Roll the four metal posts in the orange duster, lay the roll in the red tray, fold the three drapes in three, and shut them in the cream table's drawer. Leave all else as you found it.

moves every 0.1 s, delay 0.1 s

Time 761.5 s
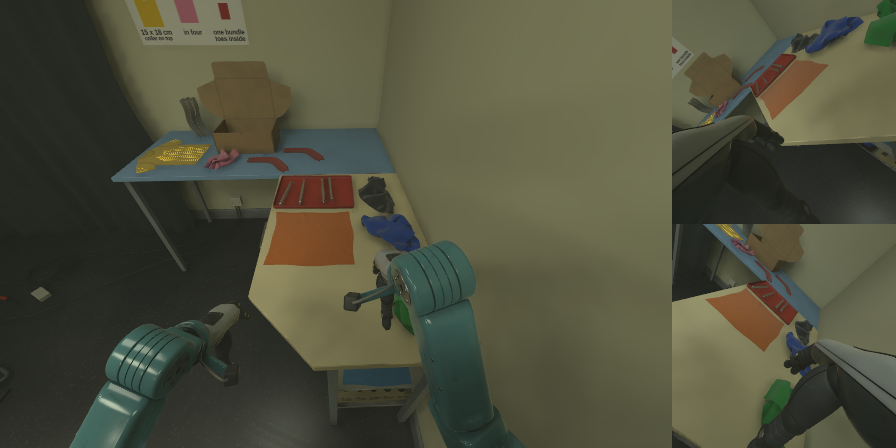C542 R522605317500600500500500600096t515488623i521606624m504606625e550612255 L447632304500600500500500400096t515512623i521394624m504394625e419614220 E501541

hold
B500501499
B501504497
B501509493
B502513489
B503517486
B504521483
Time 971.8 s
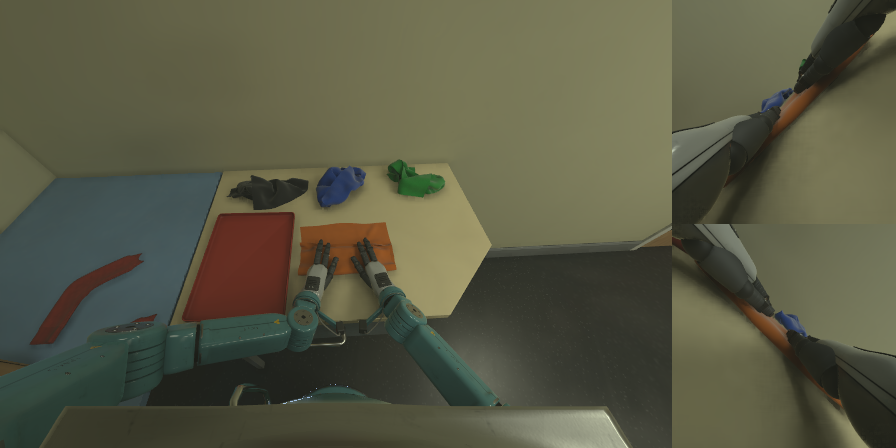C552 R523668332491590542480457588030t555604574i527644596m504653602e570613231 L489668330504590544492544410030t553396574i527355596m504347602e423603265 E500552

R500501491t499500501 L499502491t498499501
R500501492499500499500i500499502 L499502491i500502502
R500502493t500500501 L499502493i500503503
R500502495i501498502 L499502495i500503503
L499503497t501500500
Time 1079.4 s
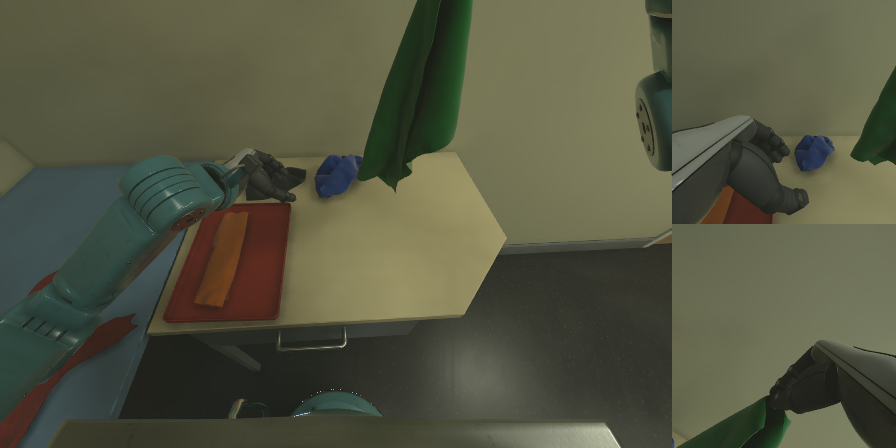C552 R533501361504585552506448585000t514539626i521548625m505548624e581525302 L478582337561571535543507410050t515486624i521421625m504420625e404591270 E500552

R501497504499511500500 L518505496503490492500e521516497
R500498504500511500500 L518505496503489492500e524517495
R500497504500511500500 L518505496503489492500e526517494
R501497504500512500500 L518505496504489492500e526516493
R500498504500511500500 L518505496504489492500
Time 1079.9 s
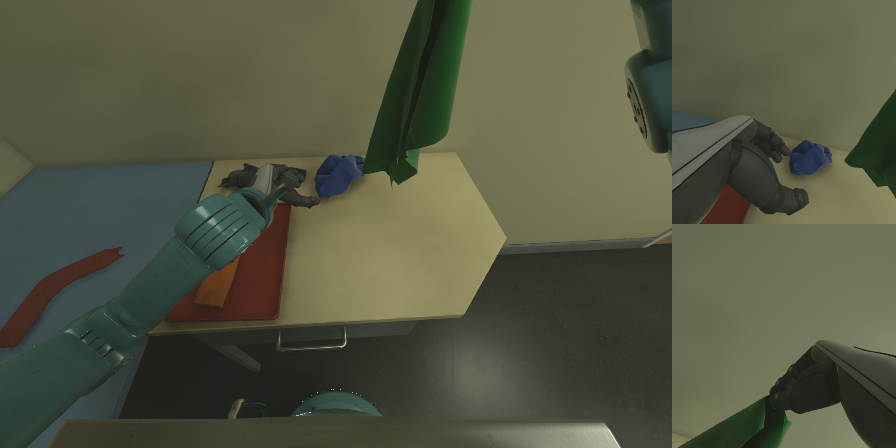C552 R534500363513586549522449583000t515540626i521548625m505548624e574520302 L486584336563560550559505420050t515486624i521421625m504420625e416599267 E500552

R500498504500511500500 L518505496504490493500
R500497504500511500500e488486498 L518506496505490493500
R500497504500511500500e491483496 L518506497505489493500
R500497504499511500500e491480494 L519505496505489493500
R501497504499511500500e490482494 L519504496506489493500
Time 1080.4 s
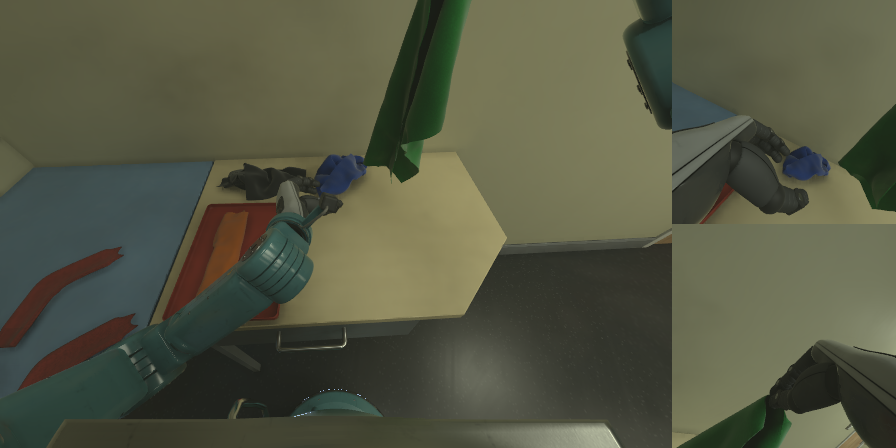C552 R534498365524587544540450577000t515539626i521548625m505548624e568512301 L497586334557546568576502435050t515486624i521421625m504420625e431605262 E500552

R501498504500510500500e489488496 L517505496505490494500
R500498503500508500500e489490497 L514504497504492495500
R500499502500505500500 L510503498503495497500
R500498501500503500500e497494497 L506501499503497498500
Re499496498
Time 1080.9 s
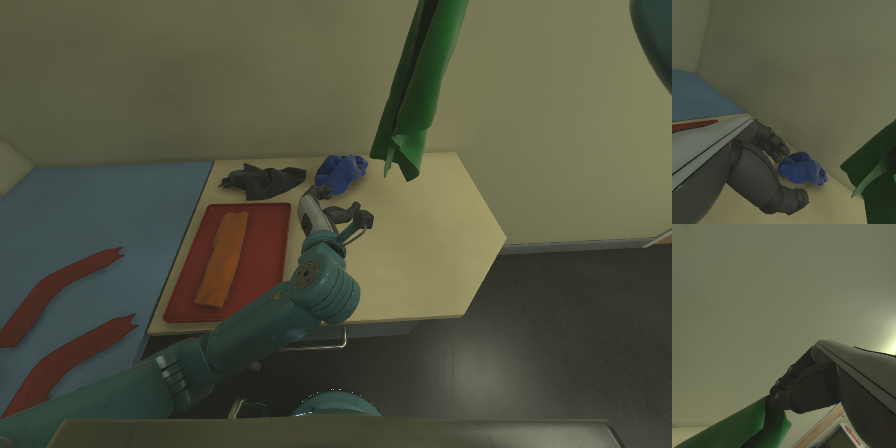C552 R535497366529587541549450572000t514540626i521548625m505548624e564507299 L502588334552537577583501444050t515486624i521421625m504420625e440608259 E500552

hold
L500500500
R500500500
hold
hold
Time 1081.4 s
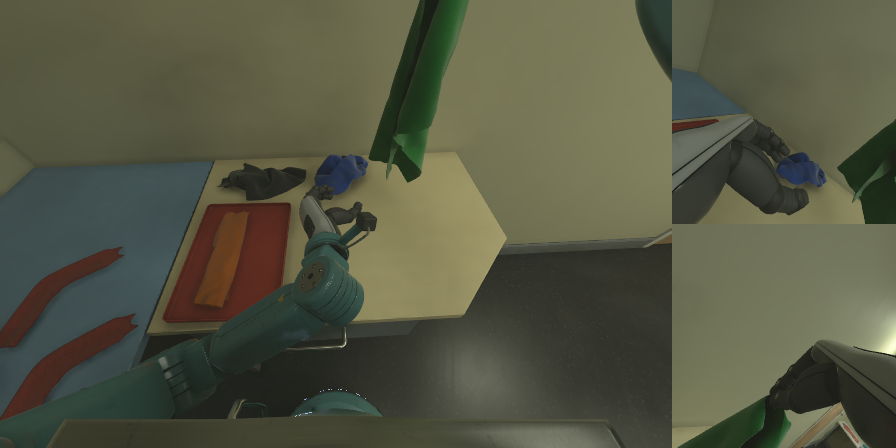C552 R535497366528587541548450572000t514540626i521548625m505548624e563507299 L502588334552537577583501444050t515486624i521421625m504420625e441608259 E500552

hold
hold
hold
hold
hold
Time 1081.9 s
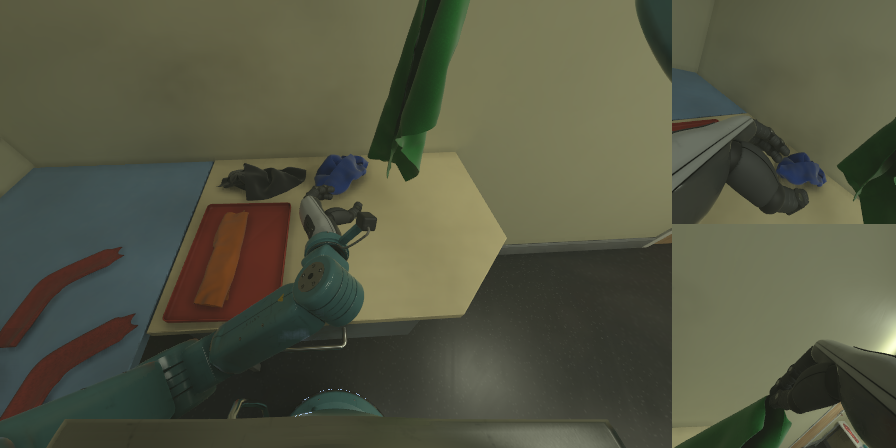C552 R535497366528587541548450572000t514540626i521548625m505548624e564507299 L502588334552537577583501444050t515486624i521421625m504420625e441608259 E500552

hold
hold
hold
hold
hold
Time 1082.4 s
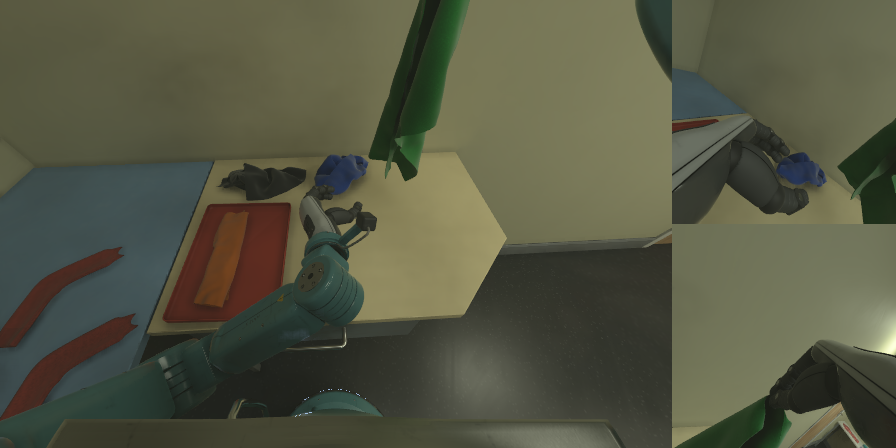C552 R535497366528587541548450572000t514540626i521548625m505548624e564507299 L502588334552537577583501444050t515486624i521421625m504420625e441608259 E500552

hold
hold
hold
hold
hold
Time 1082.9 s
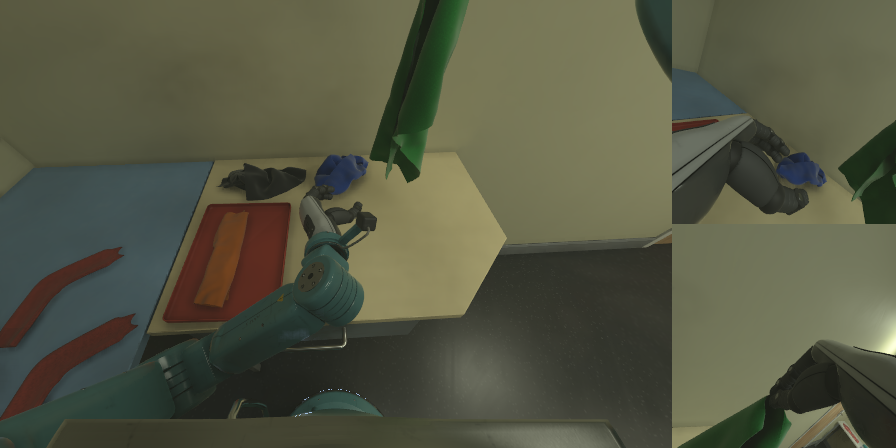C552 R535497366528587541548450572000t514540626i521548625m505548624e564507299 L502588334552537577583501444050t515486624i521421625m504420625e441608259 E500552

hold
hold
hold
hold
hold
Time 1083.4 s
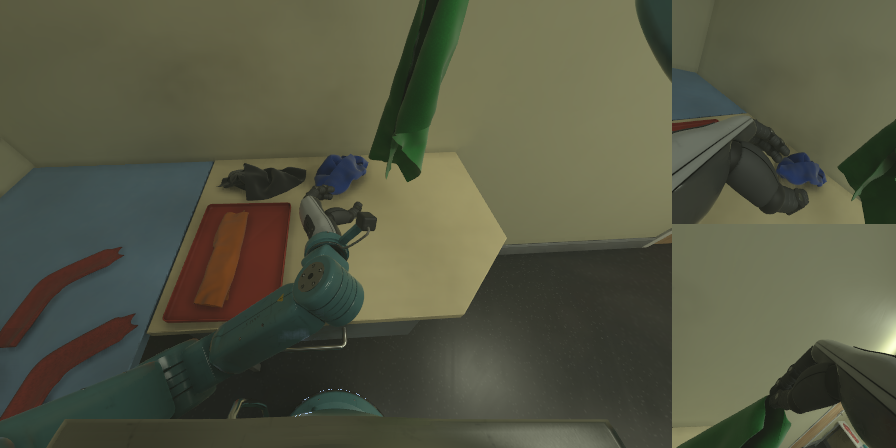C552 R535497366528587541548450572000t514540626i521548625m505548624e564507299 L502588334552537577583501444050t515486624i521421625m504420625e441608259 E500552

hold
hold
hold
hold
hold
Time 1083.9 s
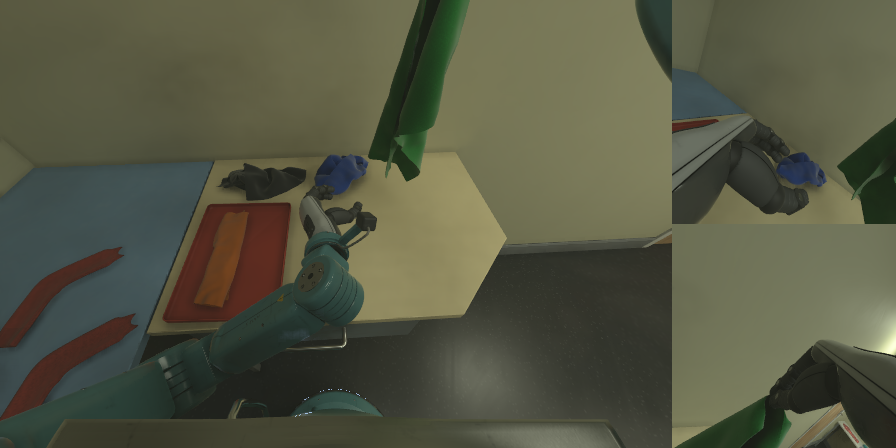C552 R535497366528587541548450572000t514540626i521548625m505548624e564507299 L502588334552537577583501444050t515486624i521421625m504420625e441608259 E500552

hold
hold
hold
hold
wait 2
L503501502500499500500t500497500i500503500m500502500
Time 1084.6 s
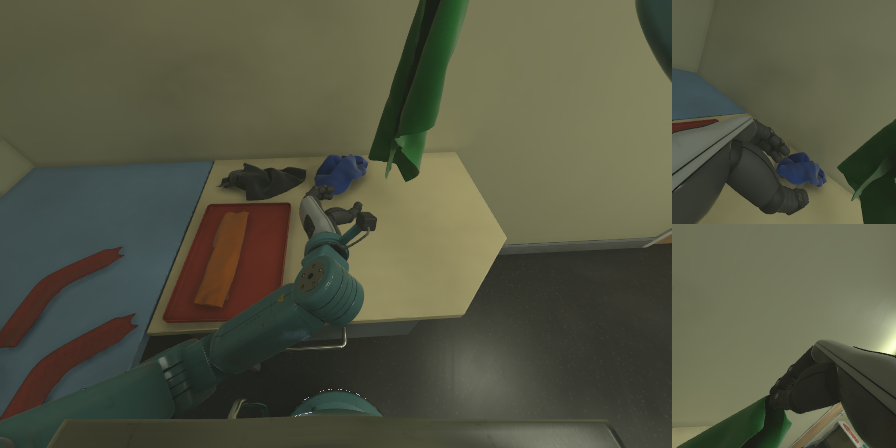C552 R535497366528587541548450572000t514540626i521548625m505548624e564507299 L502588334552537577583501444050t515486624i521421625m504420625e441608259 E500552

L508501504500498500500t500495500i500505500m500504500
L515501507501497499500m500504500
L521502510502497498500t500496500i500505500m500504500e520495507
L524503512503497498500t500499500i501500500m500500501e520491514
L526503513503496498500t500492499i500505499m500502500e519488518
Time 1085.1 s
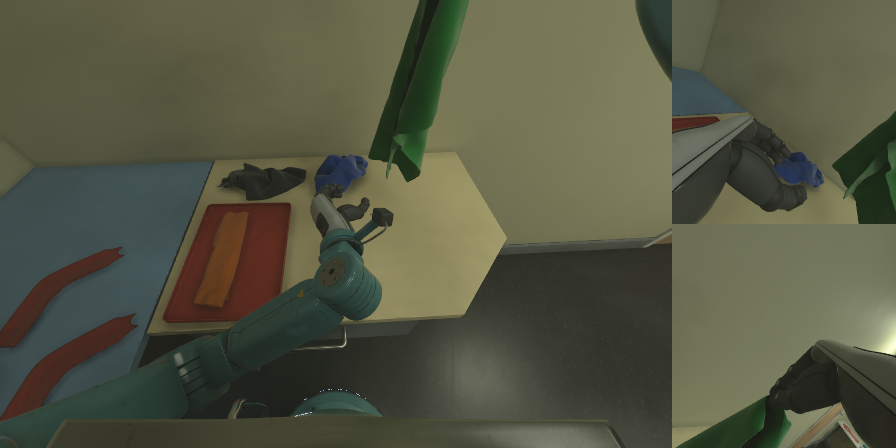C552 R535497366528587541548450572000t514540626i521548625m505548624e563507299 L509588337549534580585500447040t515481624i521427625m504425625e449606263 E500552

L526503513503496498500t500499500i500501500e520486520
L525503513503496498500t500494499i500505499m500503499e520484519
L522503514502497498500t501486497i500510499m500506499e518484518
L518503515502497499500t500501500i500499500m500501500e516483517
L514503516501498499500i500496501e511484517
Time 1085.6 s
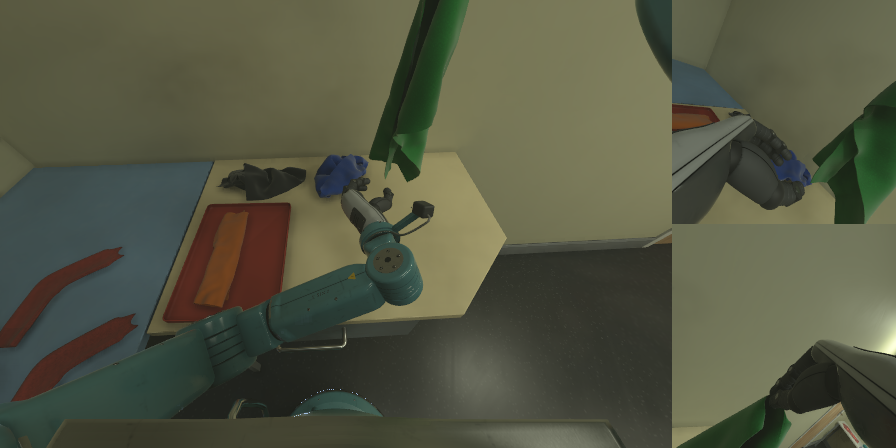C552 R535497366528587541548450572000t514540626i521548625m505548624e563507299 L523590346544528586589500454022t516470623i521434624m504430624e459597273 E500552

L510503517501499499500t499509502m500498501e508484517
L508504518501499499500e506484516
L507504518501499499500e507484514
L507504517e507484513
L506503516500499500500e508485512
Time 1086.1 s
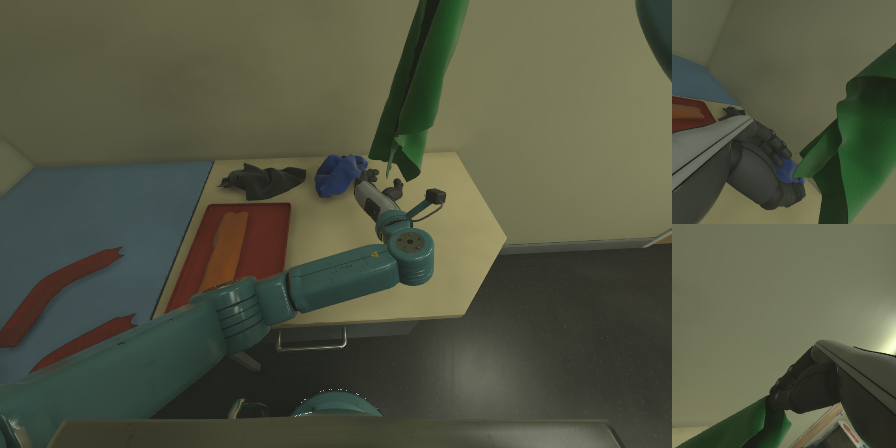C552 R535497366528587541548450572000t514540626i521548625m505548624e564507299 L527592355542525587590500457036t515479625i521428625m504427625e463589281 E500552

L505502512e507488509
L503501507500500500500e504492506
L502500503e502495503
hold
L500500500500500500500
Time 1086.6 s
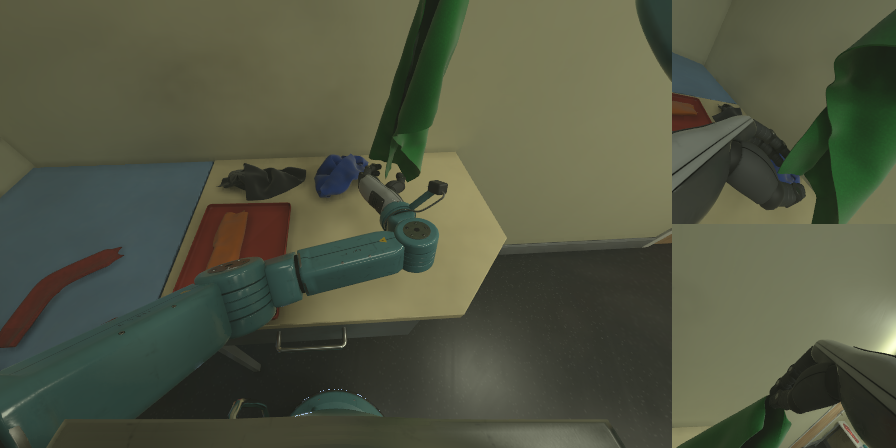C552 R535497366528587541548450572000t514540626i521548625m505548624e564507299 L529593359541525587590500457036t515479625i521428625m504428625e465585283 E500552

hold
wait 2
Lt500495500i500503500m500504500
Lt500494500i500505500m500505500
Lt500494500m500505500
Lt500495500i500505500m500505500
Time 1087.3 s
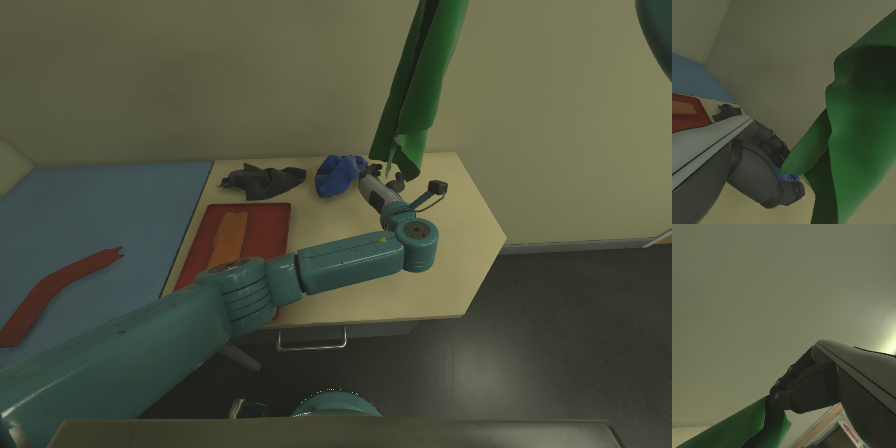C552 R535497366528587541548450572000t514540626i521548625m505548624e564507299 L529593359541525588590500457028t515474625i521431625m504431625e465585283 E500552

Lt500495500i500505500m500505500
Lt500495500i500505500m500505500
Lt500496500i500505500m500505500
Lt500495500i500505500m500505500
Lt500495500i500505500m500505500
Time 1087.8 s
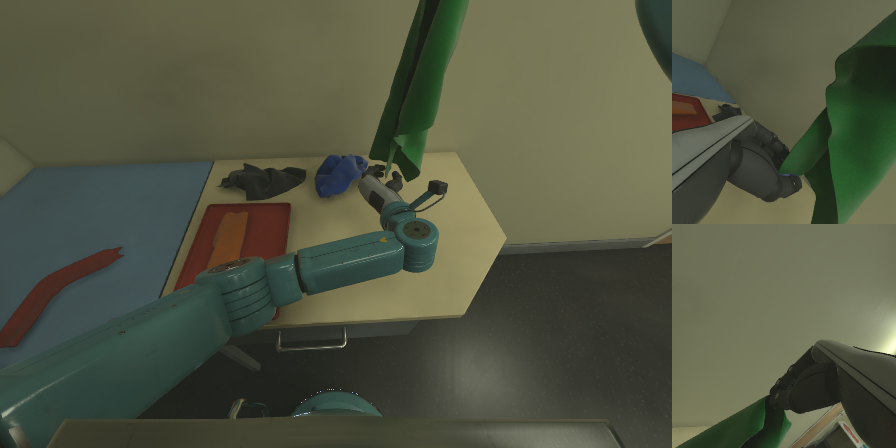C552 R535497366528587541548450572000t514540626i521548625m505548624e564507299 L529593359541525588590500457013t515467625i521439625m504439626e465585283 E500552

Lt500495500i500505500m500506500
Lt500495500i500505500m500506500
Lt500495500i500506500m500506500
Lt500495500i500506500m500505500
Lt500494500i500506500m500506500
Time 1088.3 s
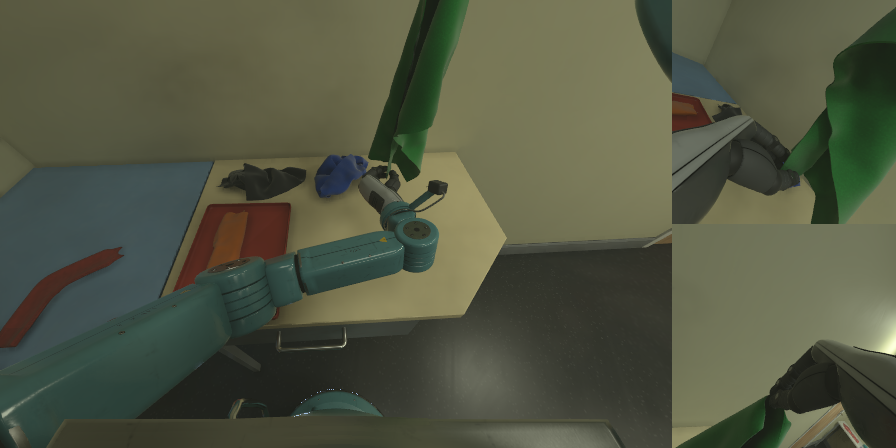C552 R535497366528587541548450572000t514540626i521548625m505548624e564507299 L529593359541525588590500457000t515461625i521446626m504447626e465585283 E500552

Lt500493499i500507498m500506499
Lt500493499
Lt500491497i499508498
Lt502480493i498513495m501505497
Lt503471487i497518491m501508495
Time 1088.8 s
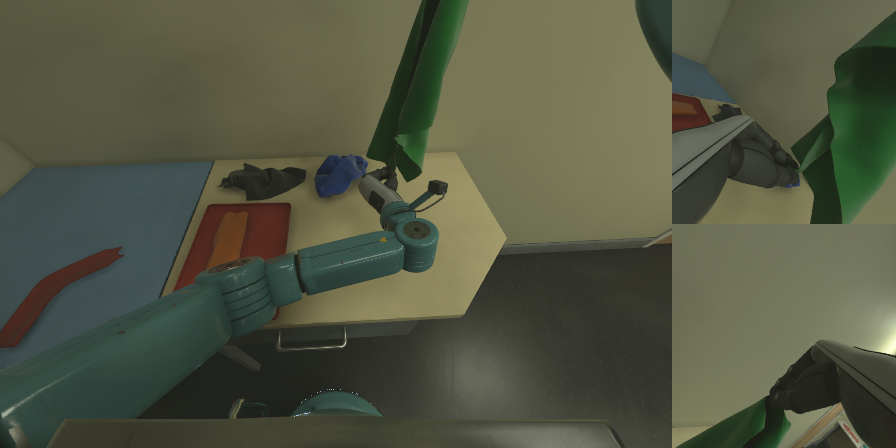C552 R535498366528587541548450572000t514540626i521548625m505548624e564507299 L529593359541525588590500457000t515460626i522449626m504453625e465585283 E500552

Lt504470486i497520490
hold
hold
Lt503473488i496520491
hold
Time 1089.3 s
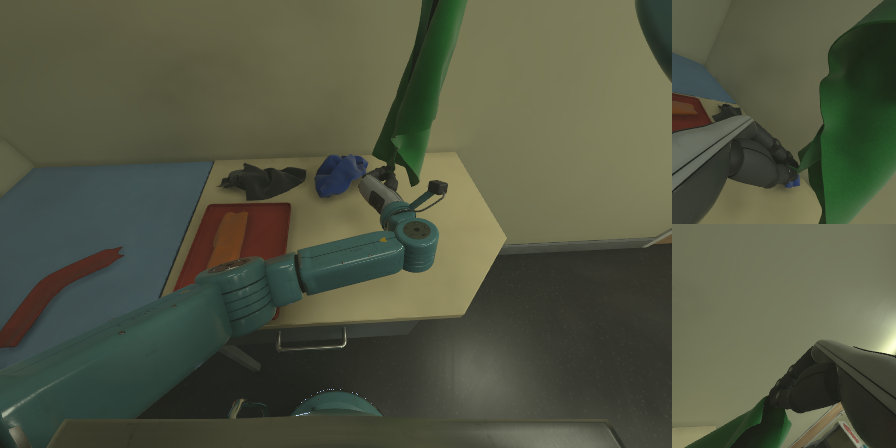C552 R535497366528587541548450572000t514541625i521546624m505548624e564507299 L529593359541525588590500457000t515456625i522449626m504457623e465585283 E500552

hold
hold
hold
hold
hold
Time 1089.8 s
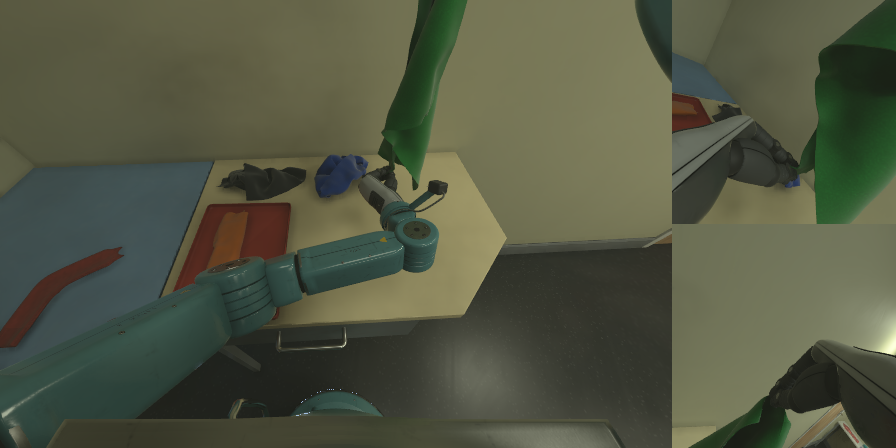C552 R535497366528587541548450572000t514541625i521546624m505549624e564507299 L529593359541525588590500457000t515456625i523449626m504457623e465585283 E500552

hold
hold
hold
hold
hold
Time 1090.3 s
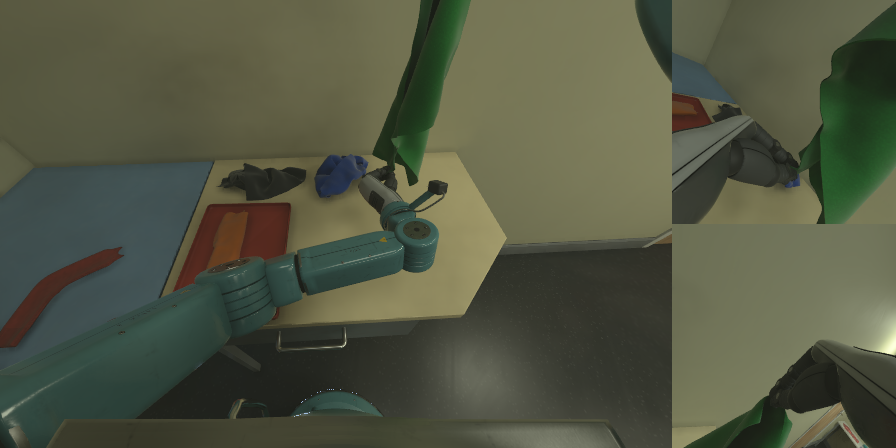C552 R535497366528587541548450572000t514541625i521546624m505549624e564507299 L529593359541525588590500457000t515456625i523449626m504457623e465585283 E500552

hold
hold
hold
hold
hold
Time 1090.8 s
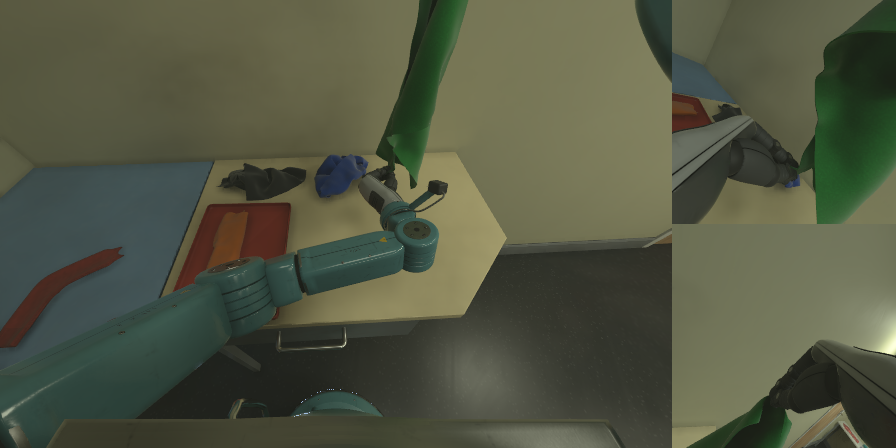C552 R535497366528587541548450572000t514541625i521546624m505549624e564507299 L529593359541525588590500457000t515456625i523449626m504457623e465585283 E500552

hold
hold
hold
hold
hold
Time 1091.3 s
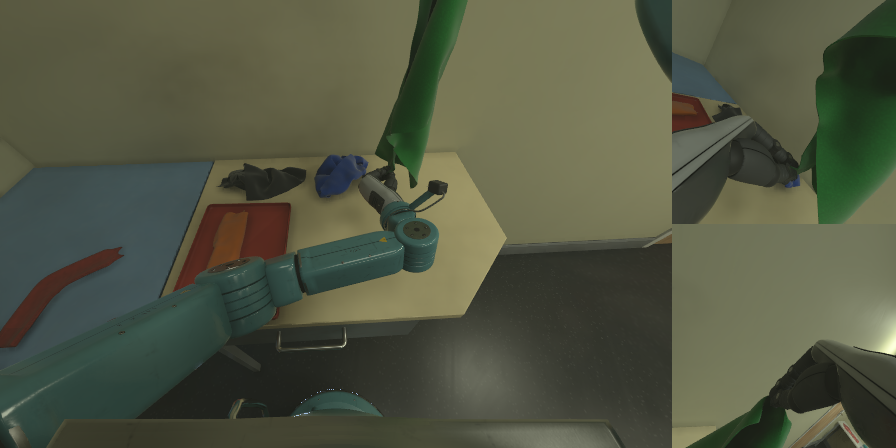C552 R535497366528587541548450572000t514541625i521546624m505549624e564507299 L529593359541525588590500457000t515456625i523449626m504457623e465585283 E500552

hold
hold
hold
hold
hold
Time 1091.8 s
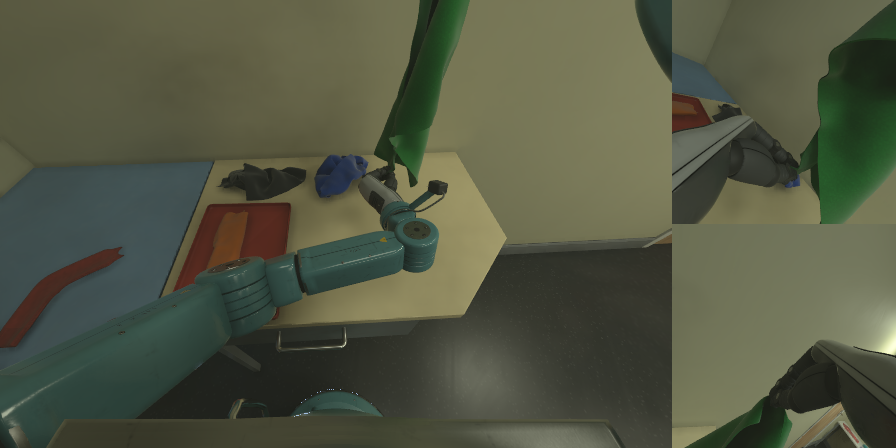C552 R535497366528587541548450572000t514541625i521546624m505549624e564507299 L529593359541525588590500457000t515456625i523449626m504457623e465585283 E500552

hold
hold
hold
hold
R501501499 L497498500500501500500
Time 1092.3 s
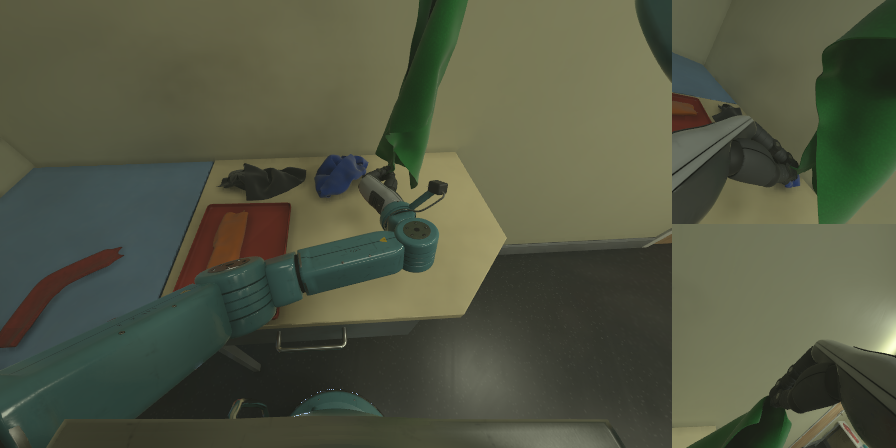C552 R535497366528587541548450572000t514541625i521546624m505549624e564507299 L529593359541525588590500457000t515456625i523449626m504457623e465585283 E500552

R503501498500499500500e508498498 L494496500499503501500e487498508
R506502496500498500500e514496497 L489492501497505503500
R508503494500497501500e518500498 L484488501495507504500
R511505493499496501500e521504499 L479485501494510505500
R512506492499495500500 L476483501494511506500
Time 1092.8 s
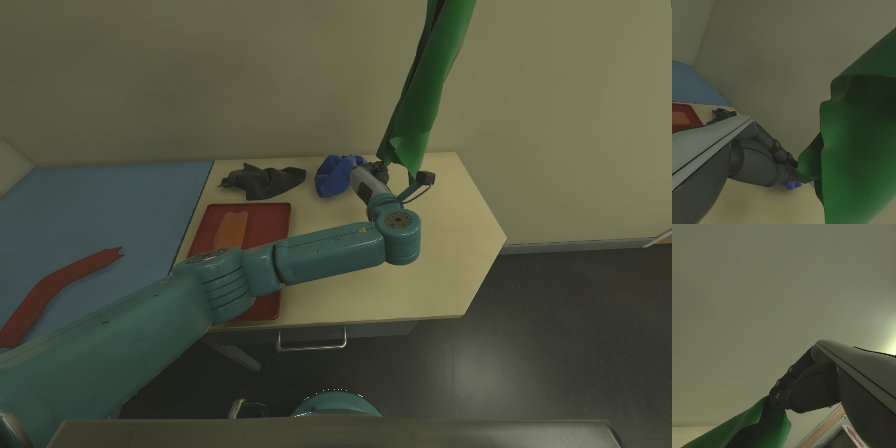C552 R538499364526587542546450574000t514541625i521546624m505549624e571507298 L522588359549533581585502448000t515456625i523449626m504457623e452584288 E500552

R512505491499495500500 L475482501494512507500
R513505491499495501500e524503495 L475481501494512507500
R513505492499495501500e525499492 L475481501494512507500
R513505491499495500500e525497490 L476481501495512507500e464483508
R512505491499495500500e525497489 L476481501495511508500e465481506
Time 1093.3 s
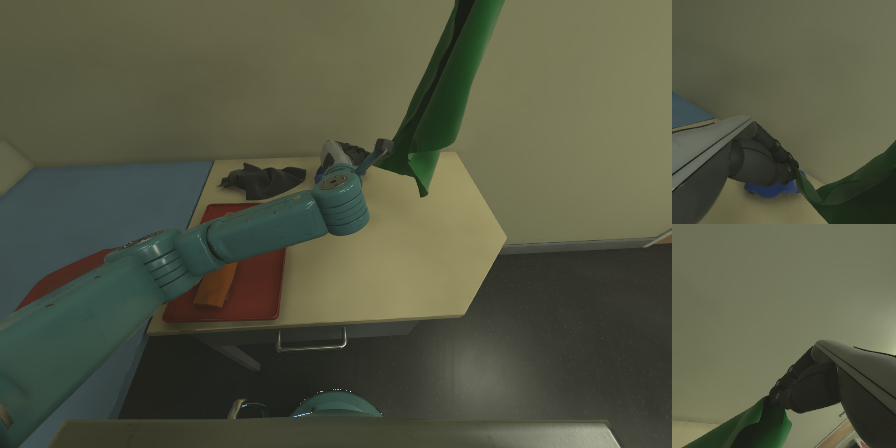C552 R545502359522587544538451578000t513541625i521546624m505549624e584508295 L509578359560548564571505430000t515455625i523449626m504456623e432578292 E500552

R512505491499494501500e525497488 L475481501495511508500e466480504
R513506492499494501500e524498487 L476482502495512508500e467480503
R513506491499495501500e522502489 L477482502496512508500e469479502
R512508491499495501500e520507492 L479482502497511509500
R510510492499495502500 L480481502497511510500
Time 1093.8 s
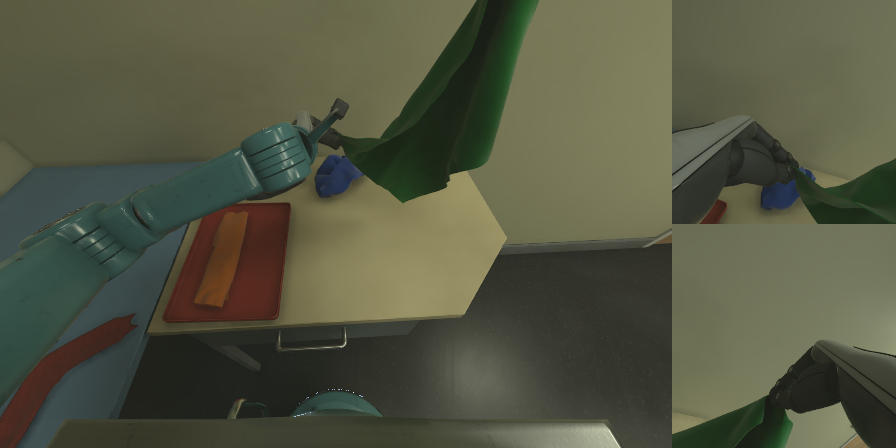C552 R552506355515588545530453583000t513541625i521546624m505549625e597508290 L496568359563563546552509415000t515455624i523449626m504456623e415567294 E500552

R510513492499495503500 L484481502498512510500
R509515491499495504500 L486480502499512510500
R507517491499495504500 L488480502500511510500
R507518492498496504500 L489480502500511511500
R507518492498496504500 L489481503501511511500
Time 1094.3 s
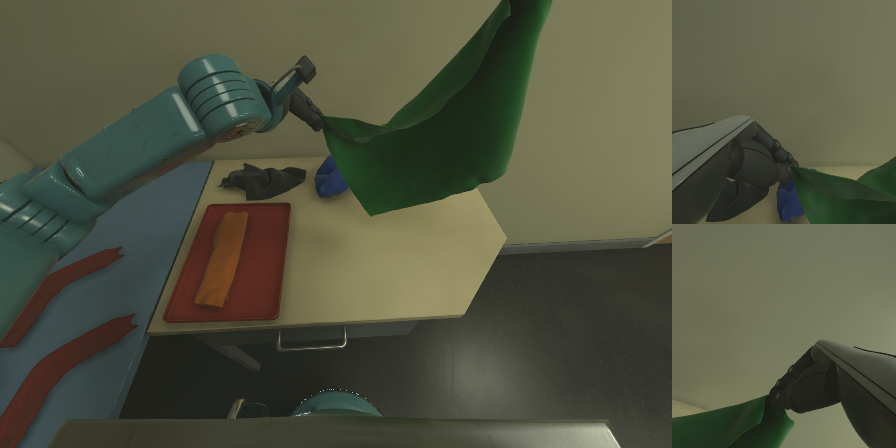C552 R555514350506590544526456586000t513541625i521546624m505549625e607516286 L489560359558574533533516407000t515454624i523449626m504456623e407556294 E500552

R507518492499496505500 L489481503502511510500
R507518492499495505500 L489481502502511510500
R507518492498495504500 L490480501502511511500
R507518492498495504500 L490481502503511510500
R507518492499496505500 L489481502503510510500
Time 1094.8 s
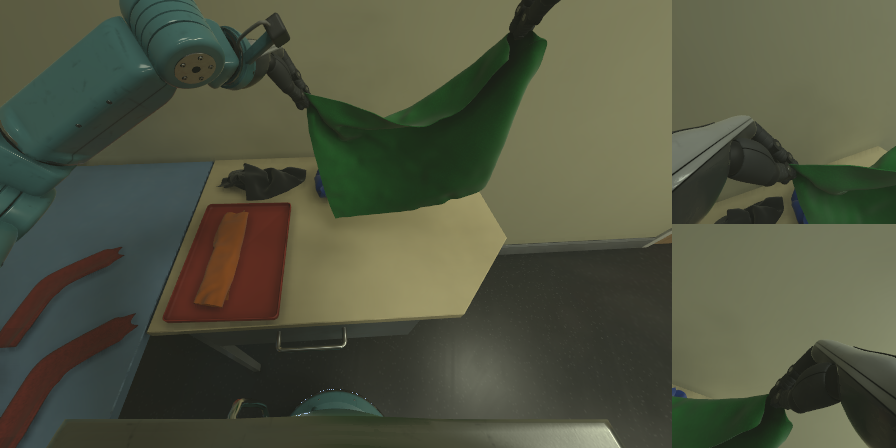C552 R558523346496591542522460589000t513541625i521546624m505549625e616524280 L483550360549584525510524403000t514454624i523449626m504456623e402546294 E500552

R507518491499496505500 L489481502504510510500e492482497
R507518491498495504500 L490481501505510510500
R507518492498495504500 L490482501505510509500
R507518493498496504500 L490482501505510508500
R506516493499496504500 L490483502505508508500
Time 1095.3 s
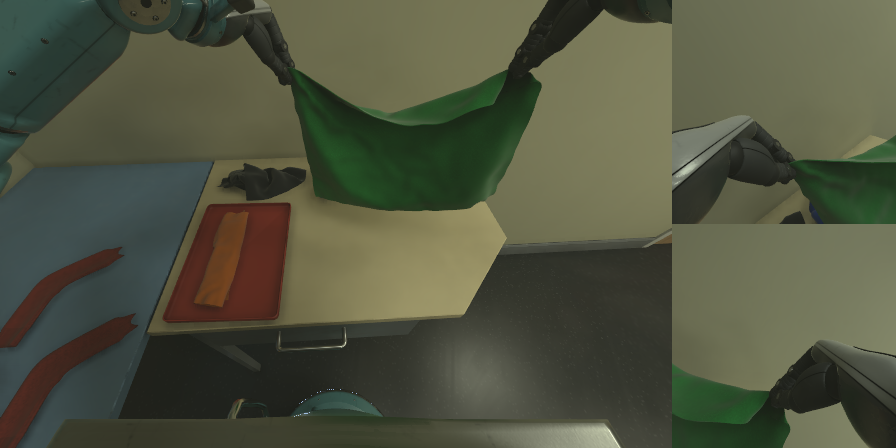C552 R562533342485591539518464592000t513542625i521545624m505550625e624531271 L478540360538589524487531406000t514454624i523449626m504456623e399539292 E500552

R505513494499497504500 L492486501504507507500
R504509495499498503500 L494490500503505504500
R503506498 L496494500502503502500
R501503499499499500500 L498497501
hold
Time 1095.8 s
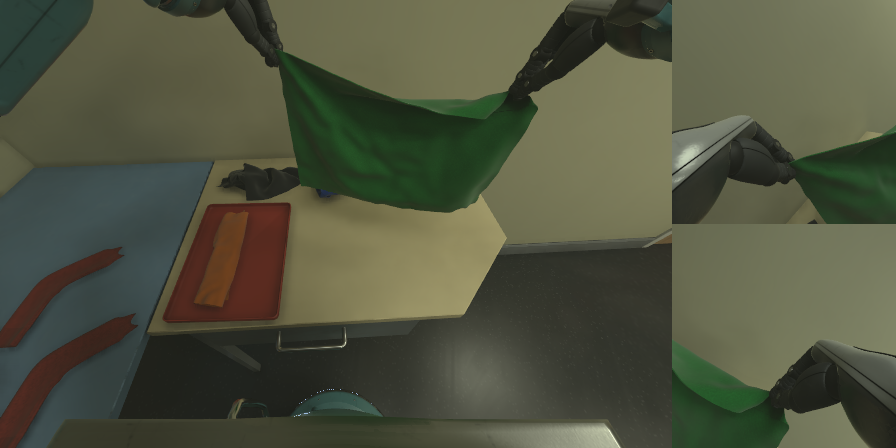C552 R563538340480591537516466593000t513542625i521545624m505550625e627534266 L474535361534591526477535409000t514454624i523449626m504456623e398536292 E500552

R500500500500500500500
R500500500
hold
hold
hold
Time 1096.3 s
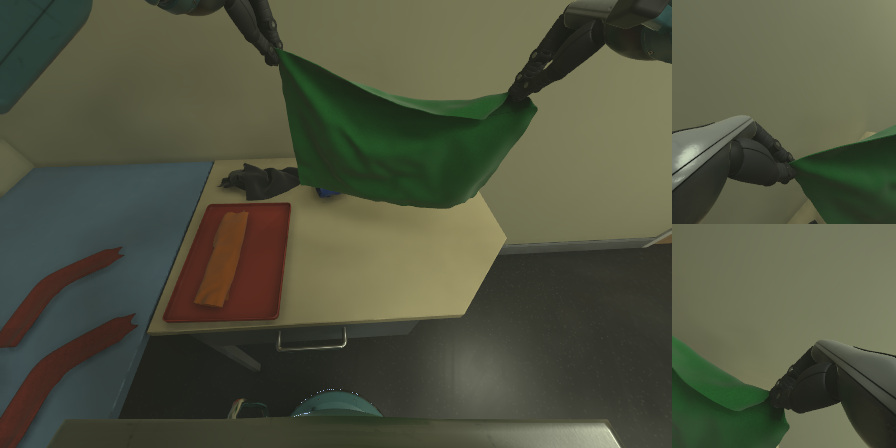C552 R563538339480591537516466593000t513542625i521545624m505550625e627534266 L475535361534591526478535409000t514454624i523449626m504456623e398536292 E500552

hold
hold
hold
hold
hold
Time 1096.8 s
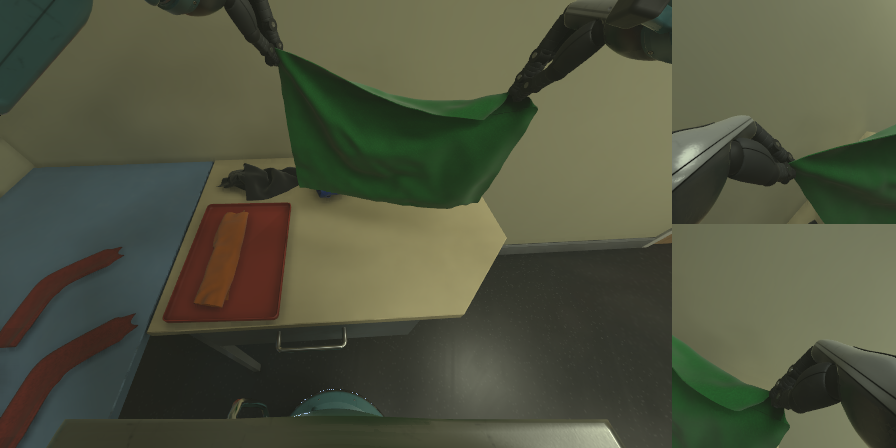C552 R563538339480591537516466593000t513542625i521545624m505550625e627534266 L475535361534591526478535409000t514454624i523449626m504456623e398536292 E500552

hold
hold
hold
hold
hold
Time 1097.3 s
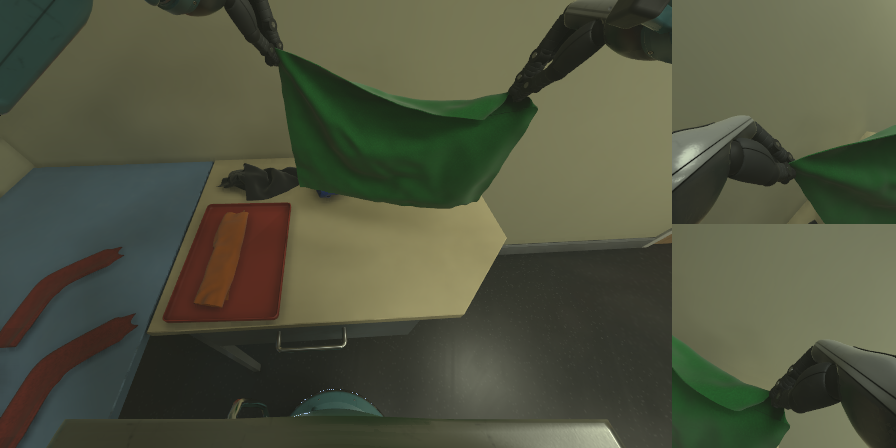C552 R563538339480591537516466593000t513542625i521545624m505550625e627534266 L475535361534591526478535409000t514454624i523449626m504456623e398536292 E500552

hold
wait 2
R498502501500500501500 L502498499
R495505502 L503494499501499500500
R490509503499500502500 L506489499501497500500
R485512505499501504500 L509484499501495500500
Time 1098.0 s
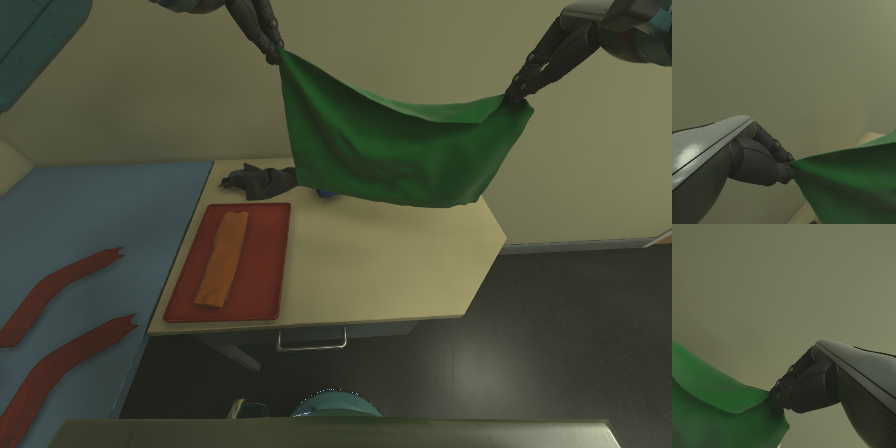C552 R561540340478591536516467593000t513542625i521545624m505550625e627534267 L476533361533590527479535409000t514454624i523449626m504456623e400534293 E500552

R481516507498501505500 L512479498502493500500
R478519508498501506500 L514476497502492500500
R477520508498501507500 L515474497502492500500
R476520508499501507500 L515474498502492500500
R476520508499502506500 L515474498502492500500
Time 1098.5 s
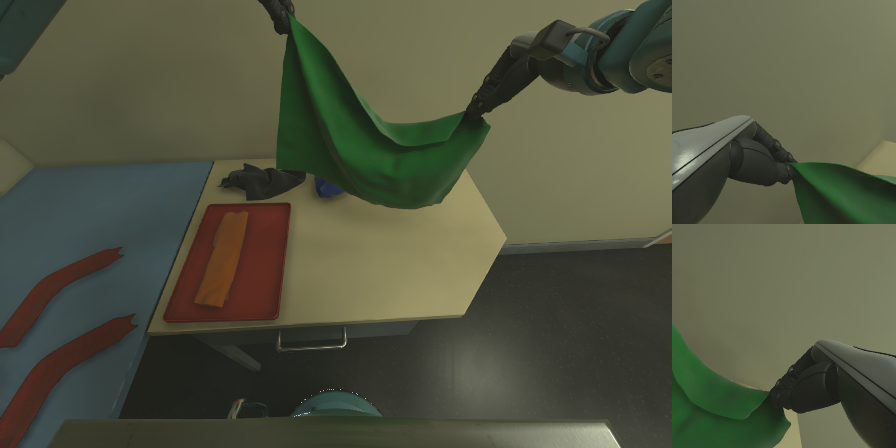C552 R549550344469589534522472594000t513542625i521545624m505550625e622539275 L483520360529589535492538408000t514454624i523449626m504456623e409525296 E500552

R476520508499502506500 L515474497502493500500e520476503
R477520508498501506500 L514474497502492500500
R477520508498501507500 L514475497502492500500
R480517507499502506500e489508512 L513478497502493500500
R483514506500502505500 L511481498502495501500
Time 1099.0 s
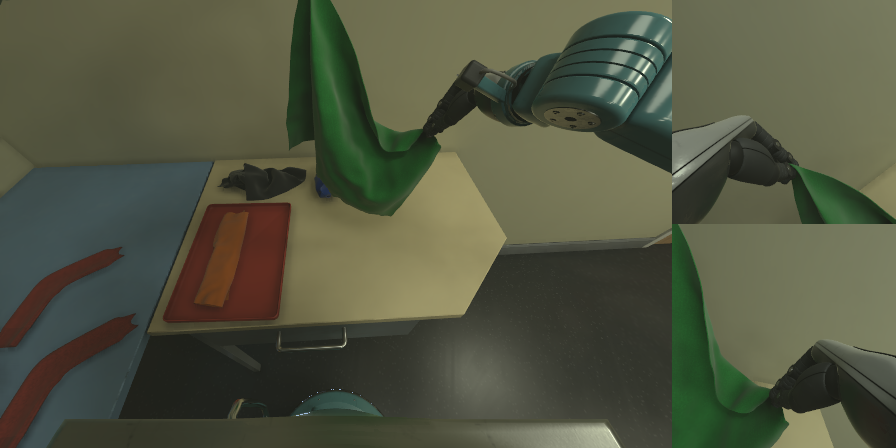C552 R538559348461586532527477594000t513542625i521545624m505550625e615545283 L490508359524588541504541409000t514454624i523449626m504456623e420514298 E500552

R488510504500501503500 L507487499501496501500
R492507502499500502500 L505491499501497500500
hold
hold
hold
